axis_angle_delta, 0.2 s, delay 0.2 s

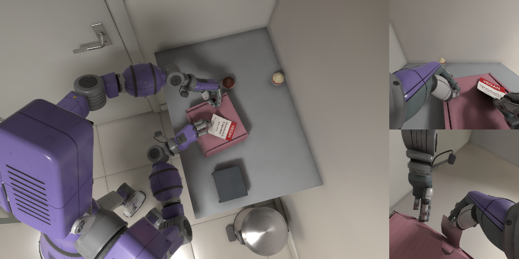R 500 -69 139, 84 -39 -37, 35 -12 93, 0, tips 15 43 124, 23 53 125, 6 51 125, -10 43 57. L 595 -36 110, -17 -55 -82, -91 40 -8, 0, tips 16 -42 124, 24 -51 125, 6 -49 124, -10 -41 60. Base. Camera 230 -224 1250, 20 16 -97, 63 -78 0

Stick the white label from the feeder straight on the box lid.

right position: 0.2 -0.3 1.0; thumb: -0.2 0.4 -0.1; index: -0.1 -0.2 -0.1; middle: 0.0 -0.4 -0.2; ring: 0.0 0.0 0.0
left position: -0.1 0.1 -0.5; rotation: 0.70 0.71 -0.09 0.3; thumb: 0.0 -0.3 -0.1; index: 0.0 0.2 -0.1; middle: 0.0 -0.1 0.1; ring: 0.0 0.0 0.0
base: 0.0 0.0 0.0
